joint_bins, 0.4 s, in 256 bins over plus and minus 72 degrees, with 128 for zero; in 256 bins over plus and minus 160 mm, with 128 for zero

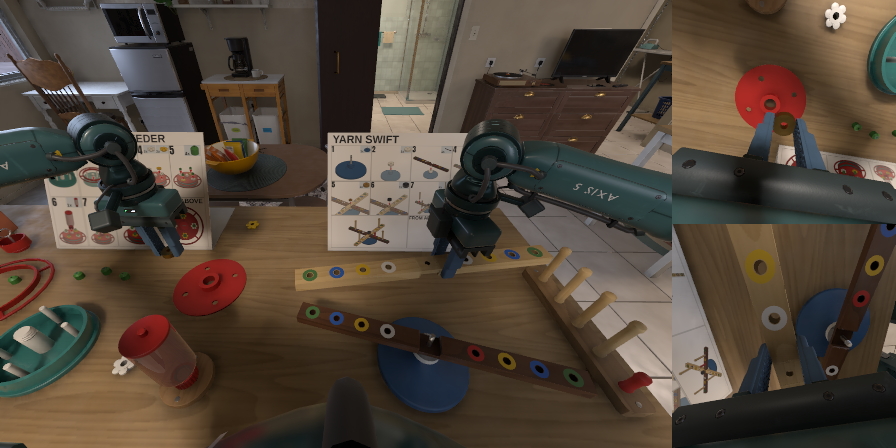R joints 86 46 -79 112 -90 98 -34, 421 -174 1014, 1 1 -100, -99 -16 -1, 31. L joints 111 65 -110 105 -82 87 38, 439 334 1010, -1 0 -100, 0 100 0, 25. Torso joints 414. Base. Camera 114 3 1352, 77 3 -64, 4 -100 0

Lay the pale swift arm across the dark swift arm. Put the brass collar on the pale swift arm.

128 128 128 128 128 128 128 1 128 128 128 128 128 128 128 0 128 92 136 129
